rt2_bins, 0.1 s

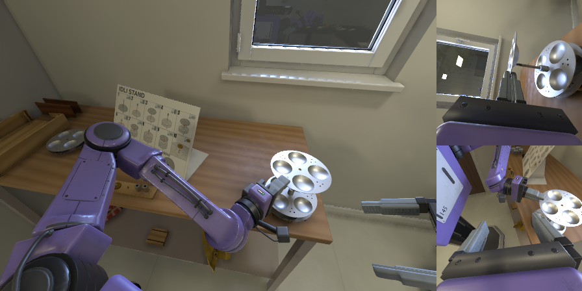R 364 -140 1091, -5 83 -56, 98 14 12, 94. L 482 22 1004, 92 -38 -5, -5 2 -100, 1. Base. Head 27 41. Camera 125 38 1412, 67 34 -66, 45 -89 0

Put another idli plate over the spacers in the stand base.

0 128 128 128 128 128 128 0 128 128 128 128 128 128 255 128 128 128 128 128
